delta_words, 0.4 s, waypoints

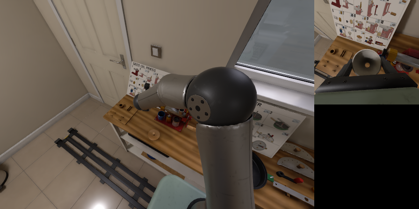R -58 553 488, 4 77 63, 100 0 -7, 80. Base. Head 29 49. Camera 1589, 0 75 66, 100 0 0

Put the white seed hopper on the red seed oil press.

R right 135 up 46 near 26 cw 17 tipright 1 close 10 B500500500
